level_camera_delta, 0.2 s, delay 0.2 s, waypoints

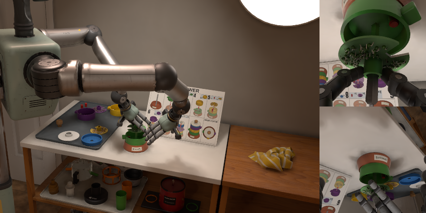R 49 769 1459, -32 84 44, -81 0 -59, 126, tips 0 -75 145, 23 74 147, 0 74 147, -23 74 147. L -74 802 1626, 34 82 46, -81 1 59, 18, tips 0 19 144, 23 -86 142, 0 -17 146, -23 -82 144. Base. Camera 937, 2 39 92, 100 -6 0

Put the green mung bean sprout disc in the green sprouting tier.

R500500500500500500500t500500500i500500500m500500500r500500500 L499527500500500500485t500489496i500498498m500518493r500500500 B500500500
